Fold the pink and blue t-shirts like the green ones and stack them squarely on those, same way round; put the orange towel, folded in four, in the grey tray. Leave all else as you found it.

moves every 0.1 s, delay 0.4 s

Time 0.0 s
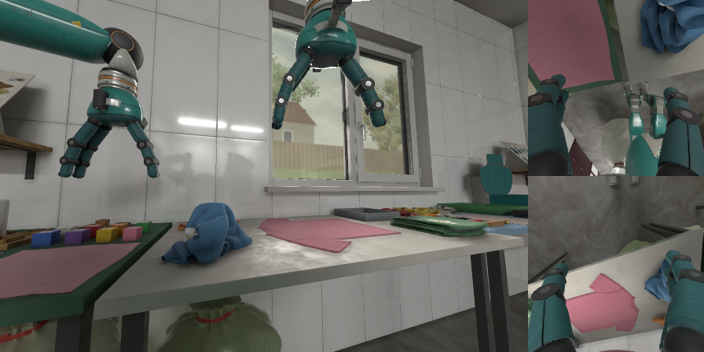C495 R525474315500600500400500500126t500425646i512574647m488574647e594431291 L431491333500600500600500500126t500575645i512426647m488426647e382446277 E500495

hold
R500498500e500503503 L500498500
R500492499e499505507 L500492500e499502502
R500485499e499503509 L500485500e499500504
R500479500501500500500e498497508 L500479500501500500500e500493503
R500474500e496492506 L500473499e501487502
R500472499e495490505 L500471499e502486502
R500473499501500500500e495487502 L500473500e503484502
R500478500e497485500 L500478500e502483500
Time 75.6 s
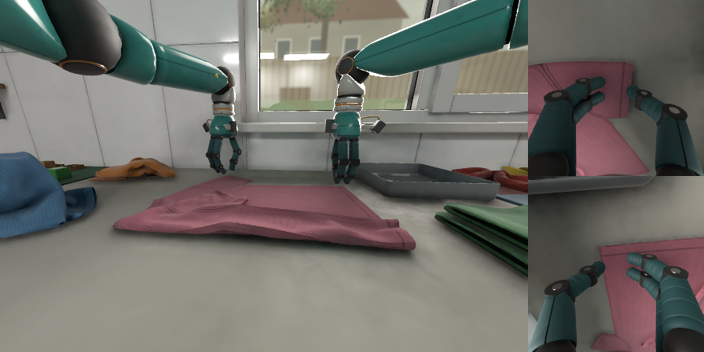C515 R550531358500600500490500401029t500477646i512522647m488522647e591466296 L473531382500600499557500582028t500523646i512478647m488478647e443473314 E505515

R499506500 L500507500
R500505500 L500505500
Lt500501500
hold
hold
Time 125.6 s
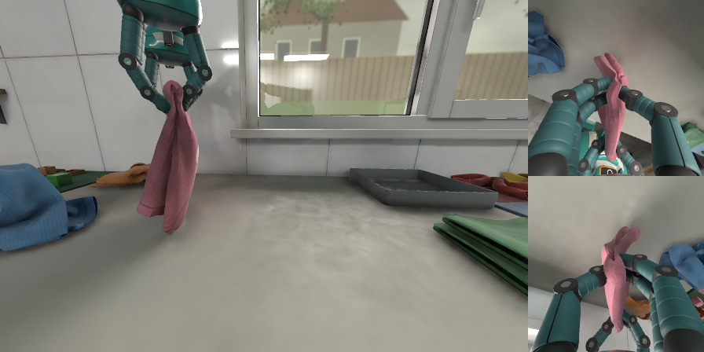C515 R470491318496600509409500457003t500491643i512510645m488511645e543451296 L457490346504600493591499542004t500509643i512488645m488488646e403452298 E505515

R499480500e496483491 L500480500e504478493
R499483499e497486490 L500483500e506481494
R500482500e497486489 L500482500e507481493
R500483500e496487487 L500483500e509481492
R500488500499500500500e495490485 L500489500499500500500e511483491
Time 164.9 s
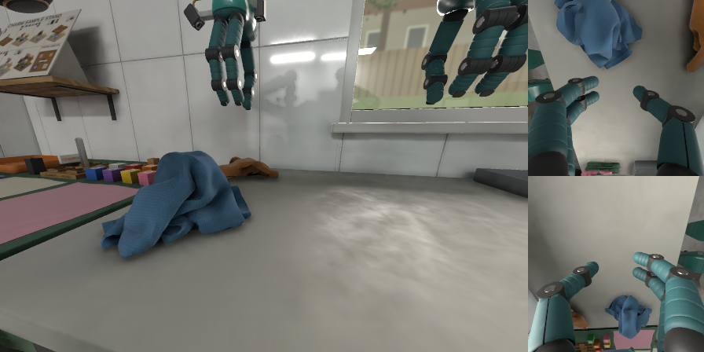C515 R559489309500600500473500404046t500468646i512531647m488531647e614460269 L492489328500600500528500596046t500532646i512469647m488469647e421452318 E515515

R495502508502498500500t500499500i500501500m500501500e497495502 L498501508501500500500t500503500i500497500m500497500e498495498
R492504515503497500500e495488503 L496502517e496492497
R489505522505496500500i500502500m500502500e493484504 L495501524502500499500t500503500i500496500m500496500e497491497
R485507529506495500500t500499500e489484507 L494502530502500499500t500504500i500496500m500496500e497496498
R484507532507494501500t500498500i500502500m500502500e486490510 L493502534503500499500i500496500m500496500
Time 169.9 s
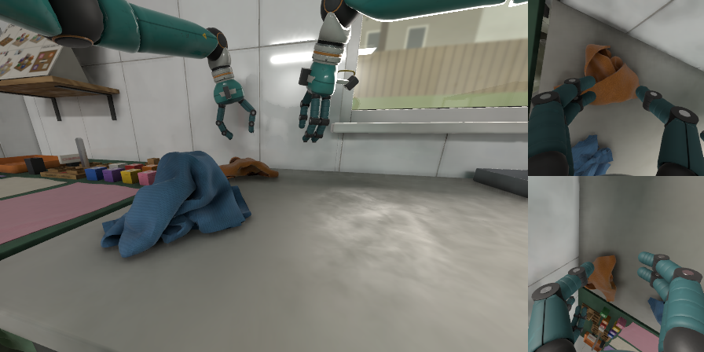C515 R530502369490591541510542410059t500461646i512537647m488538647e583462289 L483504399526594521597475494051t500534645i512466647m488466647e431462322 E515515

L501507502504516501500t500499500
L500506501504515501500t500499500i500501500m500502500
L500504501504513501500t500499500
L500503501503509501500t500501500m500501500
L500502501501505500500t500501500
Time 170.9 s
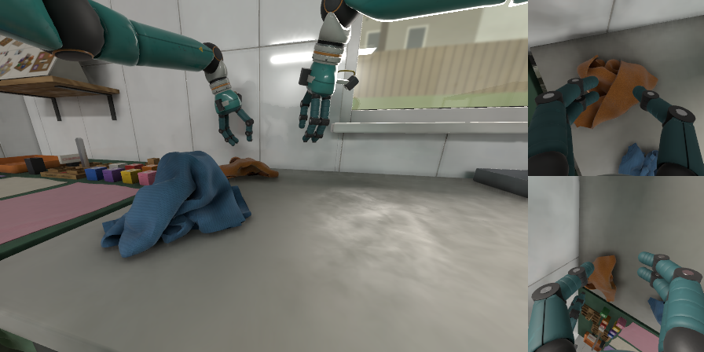C515 R530502369490591541510542410059t500461646i512537647m488538647e583462289 L483509400532593519584481449046t500532645i512469647m488469647e431466323 E515515

L501504499499503498500
L502508499499505495500t500496499i500503499m500503499
L503511500499507493500t500499500i500501500m500501500
L503514500498510491500t500496500i500503500m500503500
L504516499498511491500t500501500i500500501m500500501
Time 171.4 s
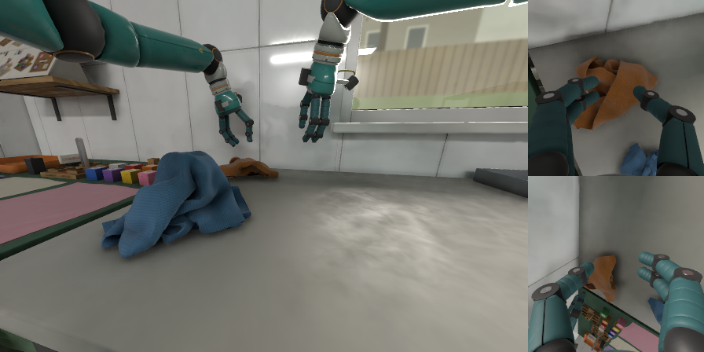C515 R530502369490591541510542410059t500461646i512537647m488538647e583462289 L483510400535592517582479447045t500531645i512469647m488470647e431466323 E515515

L504517499498508493500t500501500
L503516498499504496500i500499500m500499500
L503514498499502498500
L502512499
L502509499500500500500
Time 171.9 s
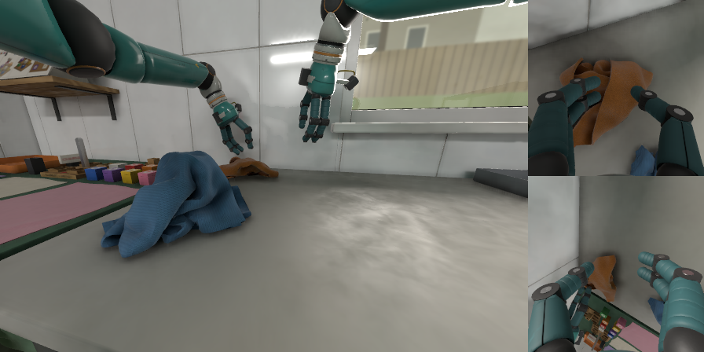C515 R530502369490591541510542410059t500461646i512537647m488538647e583462289 L486519399550587507569466436042t500530645i512471647m488471647e435472323 E515515

L501506499
hold
L500501500
hold
hold
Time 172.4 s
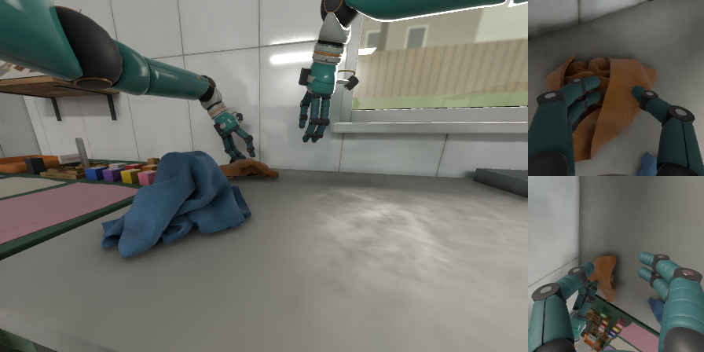C515 R530502369490591541510542410059t500461646i512537647m488538647e583462289 L486523399551586507568465435042t500530645i512471647m488471647e435475323 E515515

Lt500498500i500503500m500503500
Lt500496499i500503499m500504499
Lt500498500i500502500m500502500
Lt500496499i500504499m500504499
Lt500498500i500502500m500502500
Lt500497500i500502500m500503500
Lt500491498i500507499m500507499
Lt500499500i500501500m500501500
Lt500494499i500505499m500505499
Lt500502501i500499500m500500501
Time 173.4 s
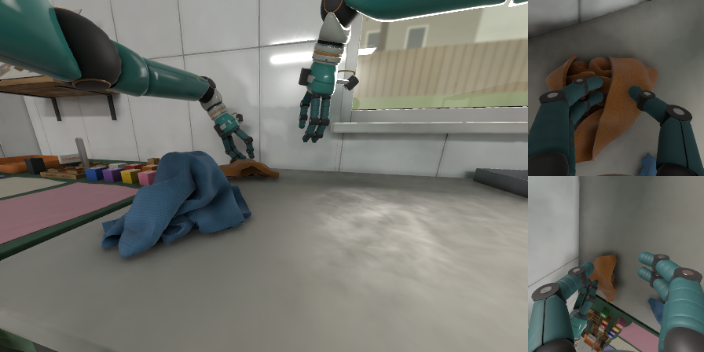C515 R530502369490591541510542410059t500461646i512537647m488538647e583462289 L486524399551586507568465435033t500525645i512475646m488476646e435475323 E515515

Lt500497500i500503500m500503500
Lt500503502i500499501m500498501
Lt500500501i500502501m500501500
Lt500498500i500501500m500502500
Lt500491497i500506498m500508498
Lt500487495i500509497m500511497
Lt500488496i500509498m500510497
Lt500491497i500508498m500508498
Lt500492498i500508498m500507498
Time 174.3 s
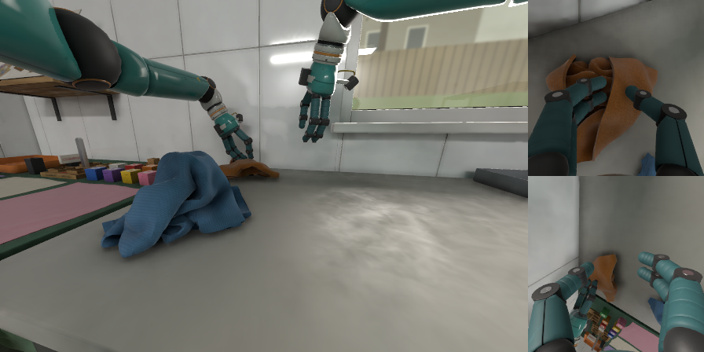C515 R530502369490591541510542410059t500461646i512537647m488538647e583462289 L486524399551586507568465435022t500520645i512480646m488481646e435475323 E515515

Lm500506499
Lt500493498i500506499m500508498
Lt500487493i500510496m500515494
Lt500485492i500510496m500516493
Lt500485492i500510496m500517492
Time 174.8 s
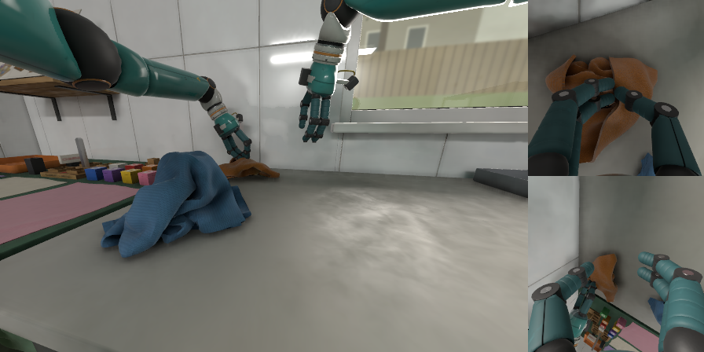C515 R530502369490591541510542410059t500461646i512537647m488538647e583462289 L486524399551586507568465435000t500505641i512493642m488491644e435475323 E515515

hold
Lt500488494i500511496m500510496
hold
Lt500488493i500512495m500511495
Lt500487492i500513494
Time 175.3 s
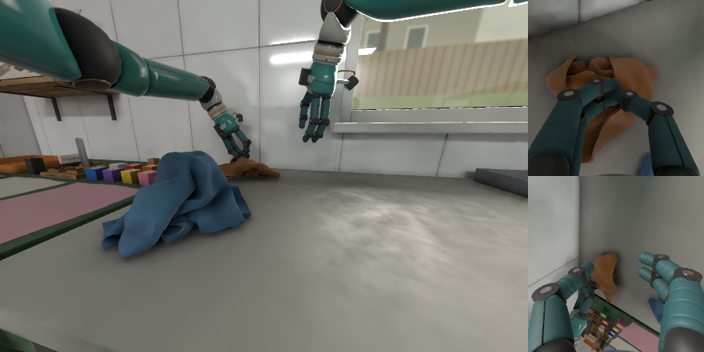C515 R530502369490591541510542410059t500461646i512537647m488538647e583462289 L486524399551586507568465435000t500500639i512496642m488500642e435475323 E515515

Lm500512494
hold
Lt500486492
hold
L500499500
L500498500t500493496i500508497m500506497
L500498500t500504502i500498501m500496501
L499498500t500516505i500489503m500486503
L499497500t500513504i500492502m500489502
L499496500t500518504i500487502m500484502
L500497500t500506501i500495501m500494501
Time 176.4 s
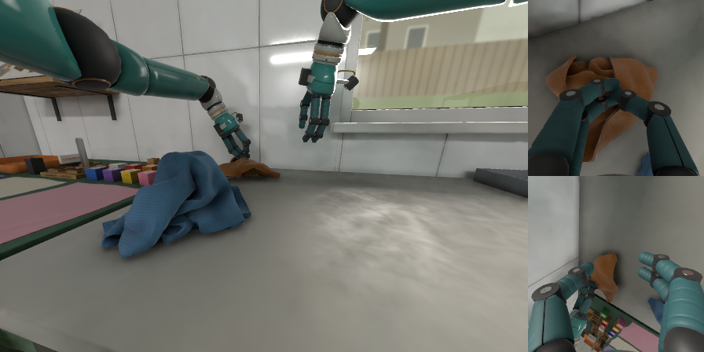C515 R530502369490591541510542410059t500461646i512537647m488538647e583462289 L486523399551586507568465435000t500501641i512495644m488498644e435475323 E515515

L500497501t500510500i500490500m500489500
L499497501t500504500i500496500m500496500
L499497500t500510500i500490500m500490500
L499498500t500504500i500496500m500496500
L500498500t500508500i500491500m500491500
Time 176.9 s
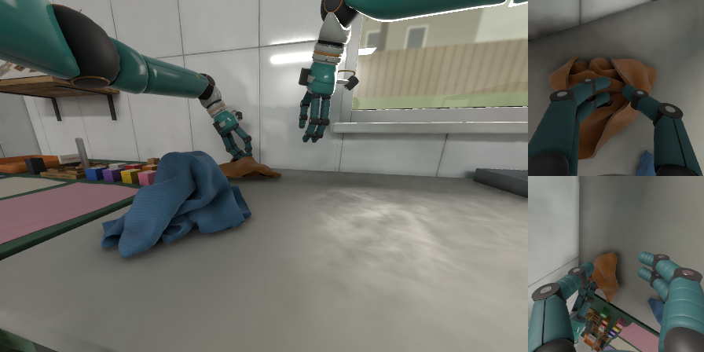C515 R530502369490591541510542410059t500461646i512537647m488538647e583462289 L486521399551586507568465435022t500520645i512481646m488481646e435474323 E515515

L500498500t500504500i500496500m500496500
Lt500505500i500494500m500494500
L499499500t500503500m500497500
hold
Li500499500
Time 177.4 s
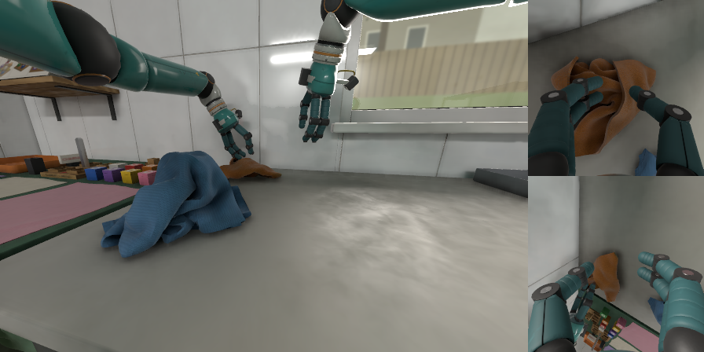C515 R530502369490591541510542410059t500461646i512537647m488538647e583462289 L486520399551586507568465435040t500529645i512472647m488472646e435474323 E515515

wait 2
L501500499501500501500
L502501498502501503500t500501500m500499500
L504501495503501505500
L507501493504501507500i500499500
L508501492505502509500
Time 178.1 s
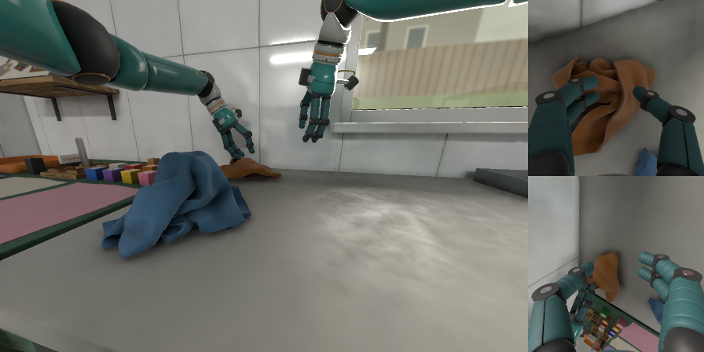C515 R530502369490591541510542410059t500461646i512537647m488538647e583462289 L486520399550586507568466435045t500532645i512469647m488469646e434474323 E515515

L509501491505502511500t500501500m500499500
L509502492505502510500
L507505493504501508500
L504509496502501505500
L503511498
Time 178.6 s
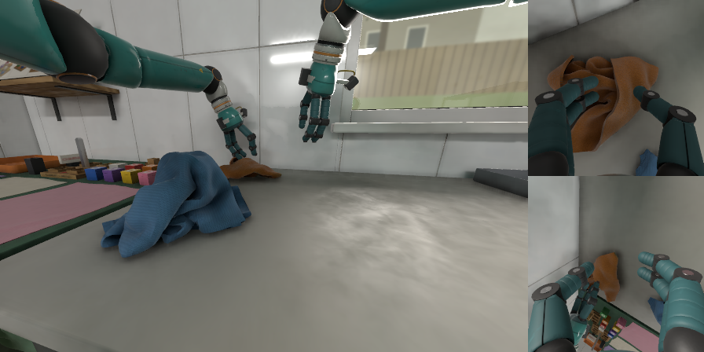C515 R530502369490591541510542410059t500461646i512537647m488538647e583462289 L489521395537592513570481431047t500533645i512468647m488469646e431472322 E515515

L502512499
L501510500
L501507500
L501504500
hold
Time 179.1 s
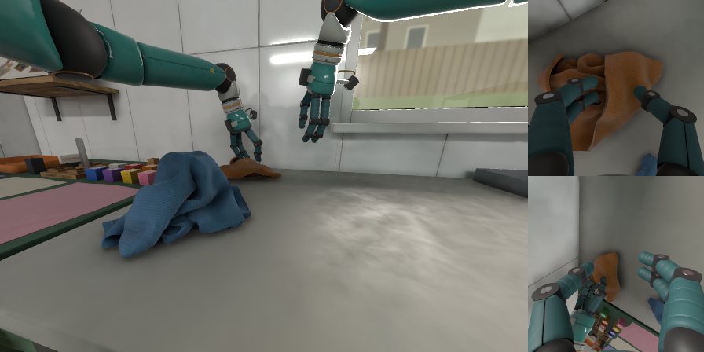C515 R530502369490591541510542410059t500461646i512537647m488538647e583462289 L491525393530594516570490429048t500533645i512468647m488468646e431473322 E515515

hold
hold
Lt500497500i500503500m500502500
Lt500490498i500508499m500508499
Lt500483495i500513497m500513497
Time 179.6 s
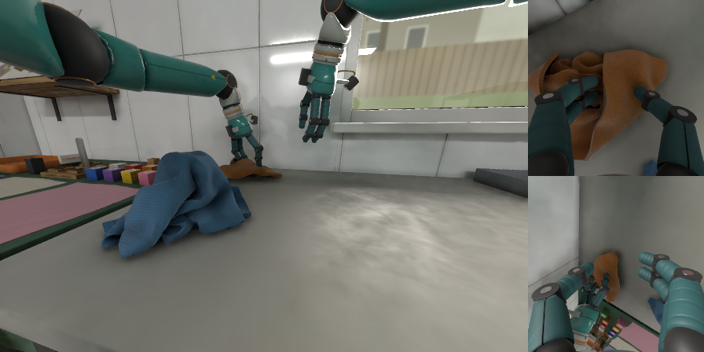C515 R530502369490591541510542410059t500461646i512537647m488538647e583462289 L492527393530594516570490429048t500533645i512468647m488468646e431474322 E515515

Lt500484496i500513497m500513497
Lt500488497i500511498m500511498
Lt500496500i500505500m500505500
Li500503501m500503501
Lt500502502i500500501m500501501
Lt500501502i500501501
Li500500501
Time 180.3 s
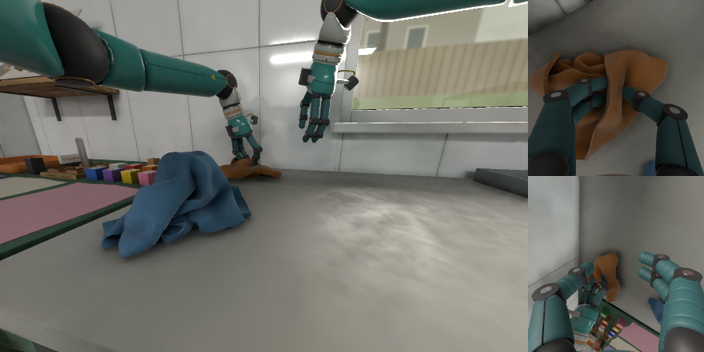C515 R530502369490591541510542410059t500461646i512537647m488538647e583462289 L492527393530594516570490429014t500514641i512484644m488483644e431474322 E515515

Lt500495499i500504499m500504499
Lt500491498i500507498m500507499
Lt500486494i500512495m500512496
Lt500485493i500513495m500513495
Lt500485492i500513495m500515494
Lt500485492
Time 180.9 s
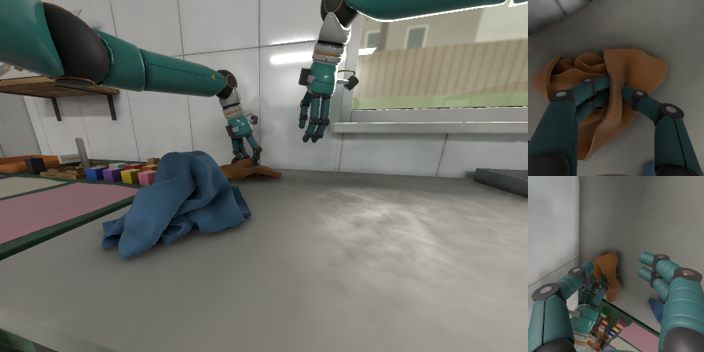C515 R530502369490591541510542410059t500461646i512537647m488538647e583462289 L492527393530594516570490429008t500512643i512487645m488486644e431474322 E515515

Lt500484492i500512496m500514495
Li500512495m500514494
Lm500515494
Lt500483491i500513494
hold
Lm500516493
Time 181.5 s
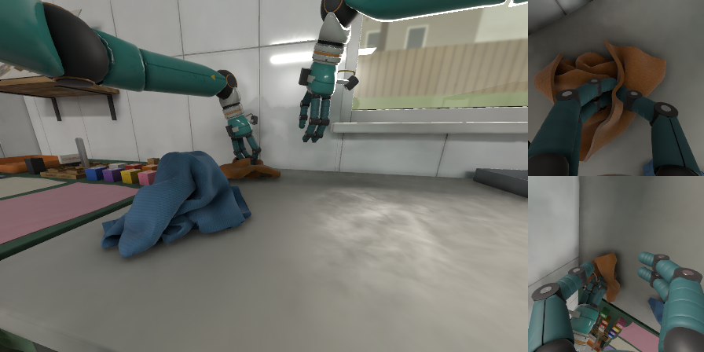C515 R530502369490591541510542410059t500461646i512537647m488538647e583462289 L492527393530594516570490429000t500507642i512493644m488491645e431474322 E515515

Lt500482490
hold
Li500514494
R501500499 L500499500500499500500
R504500497499500501500 L500496499500498500500
R509500492499501503500e513498496 L500491498500496501500
R514500487498502504500 L501484498499494502500
R519500483497503505500 L502478497499493502500m500516493
R523500479496503506500 L502475497499491502500
R525500478496503507500 L502474497498490502500
R525499477496504507500 L502473496498490502500m500516492
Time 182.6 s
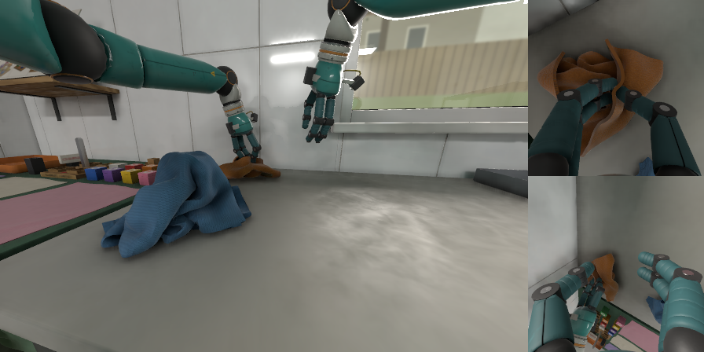C515 R535502364487591539506540409059t500461646i512537647m488538647e589462286 L492522392527595517575491434000t500507642i512494644m488491645e431472322 E515515

R524500477496504507500 L502473495498490503500
R525501477496503507500 L502473495498490503500
R523501479497503507500 L504475494498489502500
R520502482497502506500e523501479 L504477493498487501500
R517503484497501505500e518501483 L504479493498485501500
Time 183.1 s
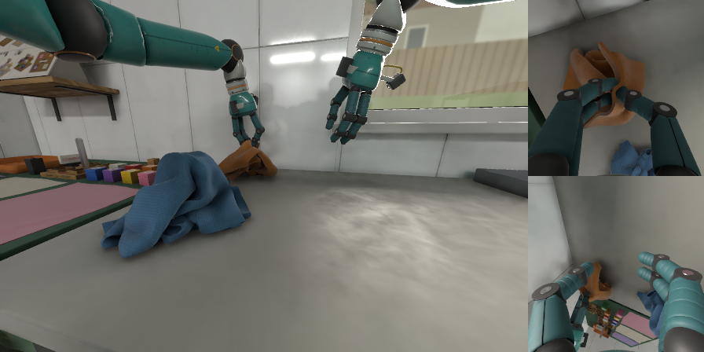C515 R548502352477591534495534406059t500461646i512537647m488538647e605465277 L493508390520596519586492449000t500507642i512494644m488491645e433464323 E515515

R515503485498501505500e516503484 L504481492498484500500
R515504485498501505500t500501500i500499500m500499500 L505484491497483500500
R515502486498501505500 L505482491498483500500t500482490
R514505486498501506500t500503500i500498500m500498500 L506484490498484500500
R513505486498501506500t500501500i500499500m500499500 L505484490497484500500m500517492
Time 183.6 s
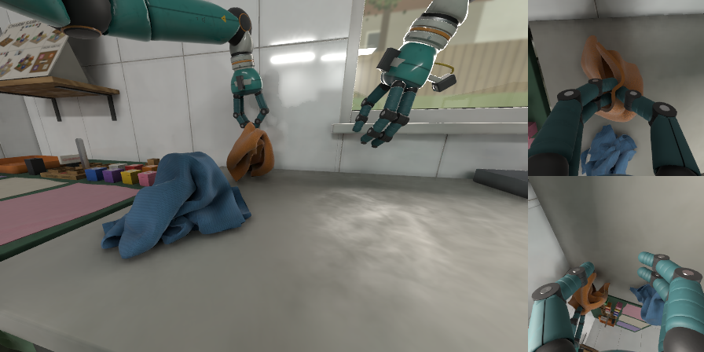C515 R557503343470590531489529405059t500461646i512537647m488538647e617467266 L494497387514597519595492471000t500507642i512494644m488491645e436457322 E515515

R514505486498501505500 L506483490497483500500i500514493
R514504486498501505500 L506484490498483500500t500482490
R514504486498501505500i500499500m500499500 L507486489498483499500
R513504488498500505500 L507488488498483499500
R511504490498500504500t500501500 L508488488498483498500
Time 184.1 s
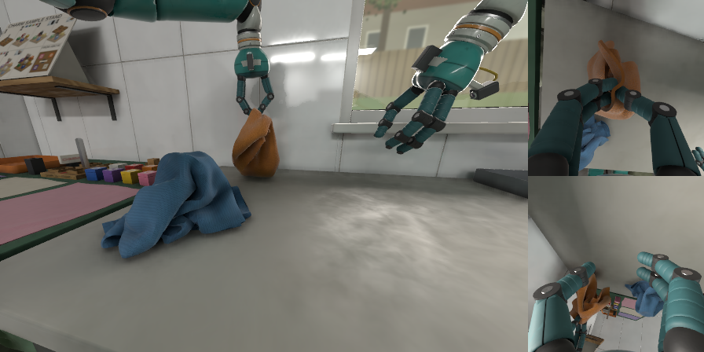C515 R564505335461587530484525405056t500463646i512536647m488536647e625470256 L497488381508598518600491503000t500507642i512494644m488491645e440452322 E515515

R509503493498501504500 L509490488499484497500
R507503495498501504500 L510492487500484497500e500493498
R506503496499501503500 L510493486500484496500t500482490e498492498
R506503495499501503500i500499500m500499500 L511494485500483496500e498494498
R506503495499501503500 L512495485500483496500e500498499
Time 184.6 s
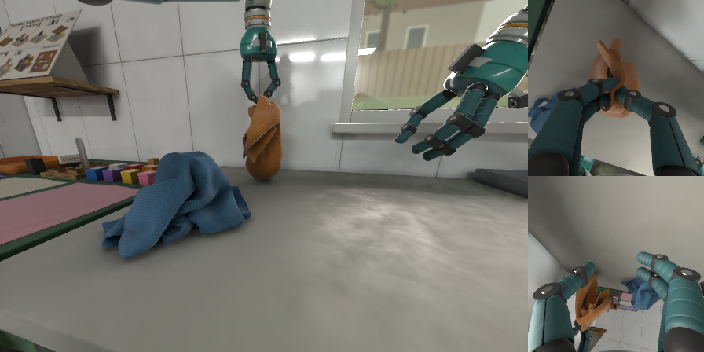C515 R571507329454584527480520404055t500464646i512536647m488536647e630471248 L502481374505598518592488536000t500506642i512494644m488491645e442448321 E515515

R507503496498501504500t500501500 L513495485500484496500
R507503496498500504500i500499500m500499500 L512495485500484496500
R506503496499500503500e503498493 L512494485500483496500
R506503495499501503500 L512495485500483496500
R506502495499501503500t500501500i500499500m500499500 L512495485500484496500
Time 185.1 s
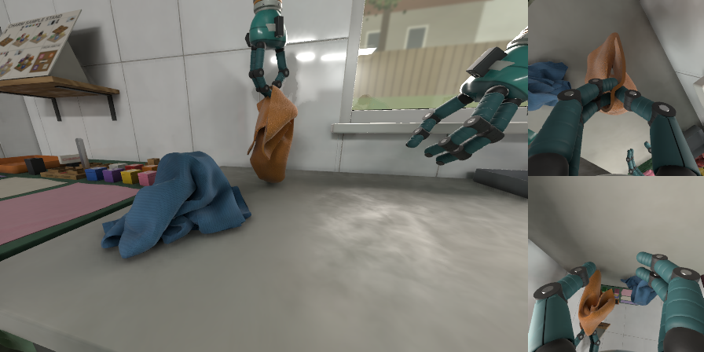C515 R574509327449582526478516404054t500464646i512535647m488535647e632472244 L508478366507598520576482563000t500506642i512494644m488491645e442445320 E515515

R506503496498501504500 L512495485500483496500
R506503496498501504500i500499500m500499500 L512495485500483496500
R507503496499501503500 L512495486500484496500
R506503496499500503500 L511496486500485496500
R505502496499500503500 L510496487500486497500
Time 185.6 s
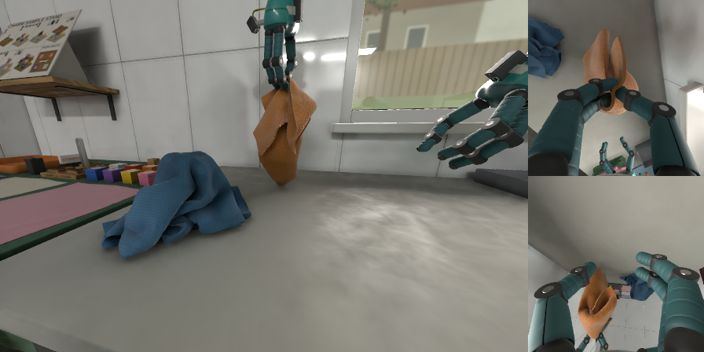C515 R577510324444579524476513404052t500465646i512534647m488534647e634472240 L514476359507597522554478581000t500506642i512494644m488491645e444444320 E515515

R504502497499501502500 L508497490500489498500
R503502498499501501500 L505498494500492498500
R502501499499500501500 L503499497
L501499499
L500500500500500500500
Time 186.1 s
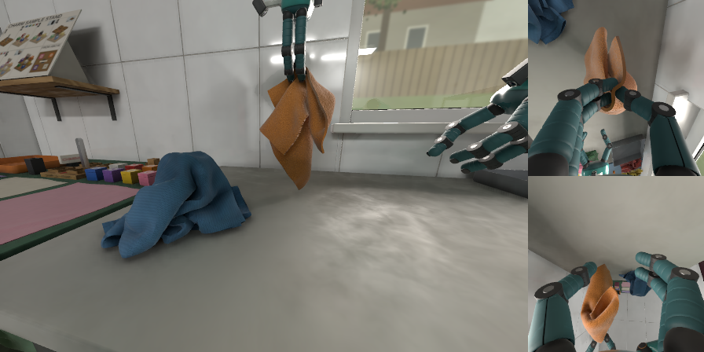C515 R580512322441577524474509404052t500465646i512534647m488534647e635473237 L519473352507597524529475592000t500506642i512495644m488491645e447442319 E515515

L500500500
hold
hold
R500499500 L500498500
R500493500501500500500e499505500 L500493499e500494499
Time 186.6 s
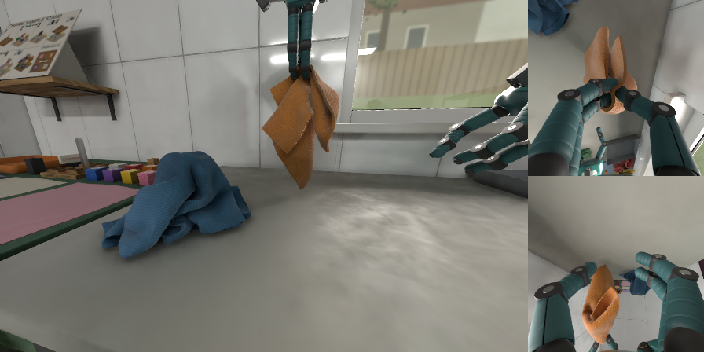C515 R580512322440577523474508404052t500465646i512534647m488534647e635473237 L520473351507597525526474593000t500506642i512495644m488491645e447441319 E515515

R500484500e497507500 L500484499501500500500e500487497
R500477500501500500500e495502501 L500476499e501480495
R500473500e493498503 L499472499501499500500e501476494
R500469500501500499500e492494503 L499469499e501473492
R500471500e492491502 L500471499501500500500e501472491
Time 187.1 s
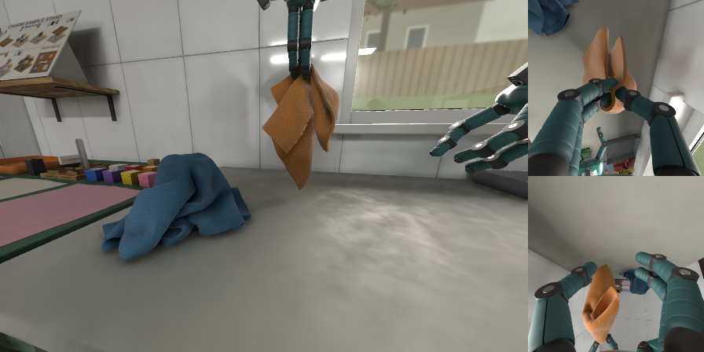C515 R580511321440576524474509404052t500465646i512534647m488534647e634478236 L520472350507596526526473593000t500506642i512495644m488491645e448442318 E515515

R500476500e492489501 L500476499e501475491
R500480500500500500500e492488500 L500479499e500477491
R500481500e491487499 L500480500e500478490
R500480500e489486499 L500479500e501476488
R500481500e487487499 L500481500e502476486
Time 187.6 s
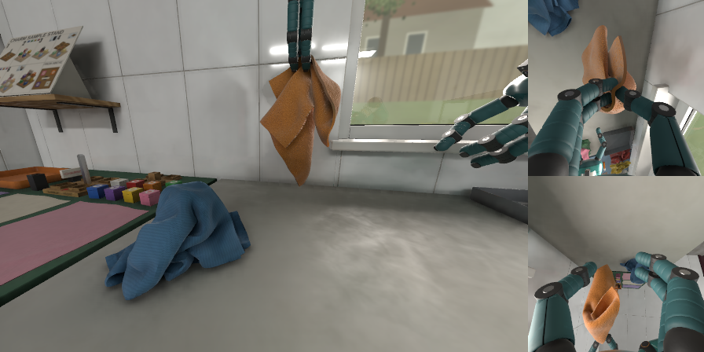C515 R579509320440576525474511404052t500465646i512534647m488534647e629489236 L519470348507596527525472593000t500506642i512495644m488491645e448442312 E515515

R500485500e485489499 L500486500e504479485
R500493500499500500500e483491499 L500494502499500500500e505483484
R500502500498500500500e485499500 L501503504498500500500e506492489
R500507501498500500500e491505502 L501507503
L500507502
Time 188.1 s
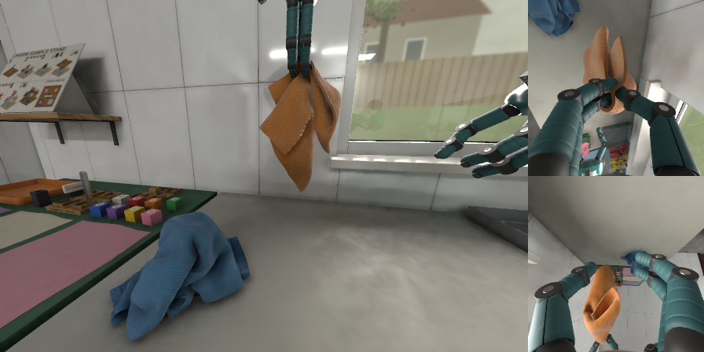C515 R579515318440576525474511404052t500465646i512534647m488534647e623497234 L519476346507596527525472593000t500506642i512495644m488491645e449445303 E515515

hold
hold
hold
hold
R500499500
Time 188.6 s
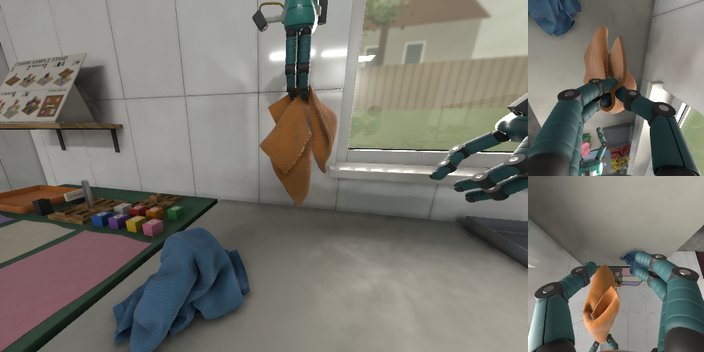C515 R579520318440577523474508404052t500465646i512534647m488534647e618501234 L519482347507597525525474593000t500506642i512495644m488491645e451447301 E515515

L500499500
L500499499500500500500
hold
L500499500
hold
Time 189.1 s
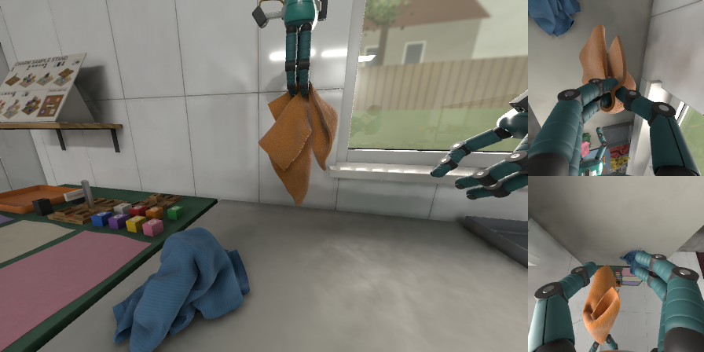C515 R579520318440577523474509404052t500465646i512534647m488534647e619501234 L519481347507597525525474593000t500506642i512495644m488491645e451447301 E515515

hold
hold
hold
hold
hold
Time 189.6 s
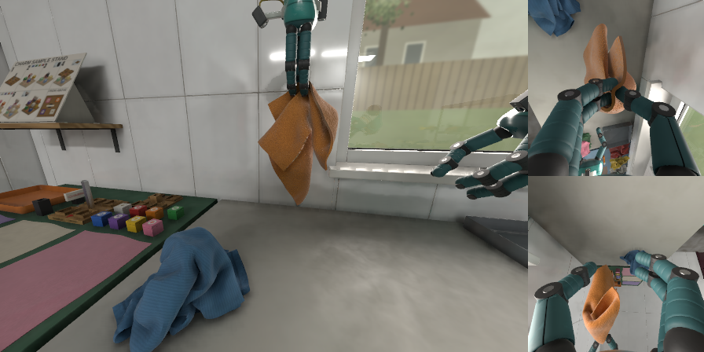C515 R579520318440577523474509404052t500465646i512534647m488534647e619501234 L519482347507597525525474593000t500506642i512495644m488491645e451447301 E515515

hold
hold
hold
hold
hold
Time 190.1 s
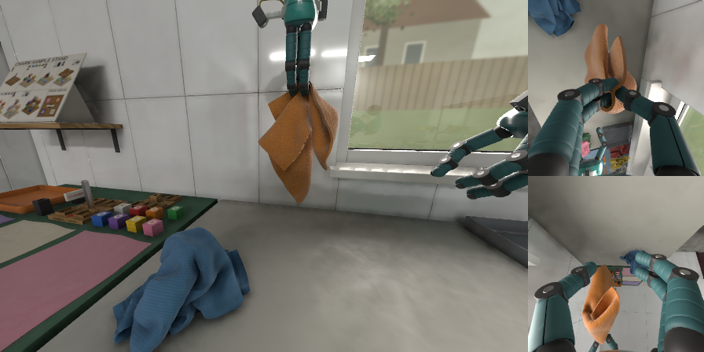C515 R579520318440577523474509404052t500465646i512534647m488534647e619501234 L519481347507597525525474593000t500506642i512495644m488491645e451447301 E515515

hold
hold
hold
hold
hold
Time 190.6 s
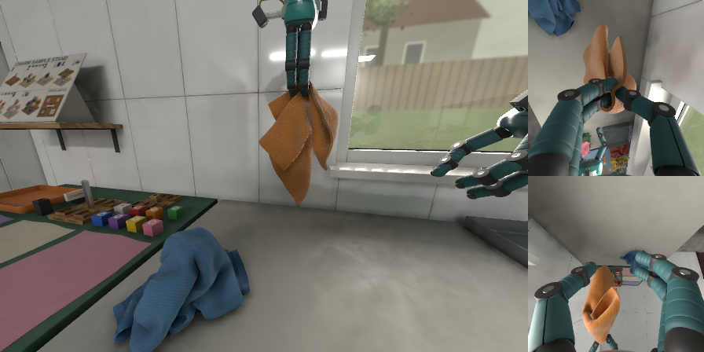C515 R579520318440577523474509404052t500465646i512534647m488534647e619501234 L519481347507597525525474593000t500506642i512495644m488491645e451447301 E515515

hold
hold
hold
hold
hold
hold
